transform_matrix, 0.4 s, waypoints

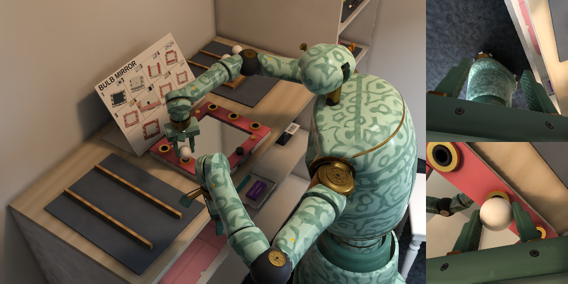R 614 -2 868, -1 1 -100, 85 53 0, 43. L 425 315 929, 1 0 -100, 49 -87 1, 72. Base. Camera 172 1141 2029, 21 -70 -68, -97 -24 -5
right matrix: -0.529 0.848 -0.011 0.614 0.848 0.529 0.013 -0.002 0.017 -0.003 -1.000 0.868; gripper: 0.043
left matrix: 0.872 0.490 0.013 0.425 0.490 -0.872 -0.004 0.315 0.010 0.010 -1.000 0.929; gripper: 0.072
base: 0.000 0.000 0.000

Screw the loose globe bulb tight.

right matrix: 0.350 0.937 -0.010 0.614 0.937 -0.350 0.013 -0.003 0.009 -0.014 -1.000 0.867; gripper: 0.038
left matrix: 0.872 0.490 0.013 0.425 0.490 -0.872 -0.004 0.315 0.010 0.010 -1.000 0.930
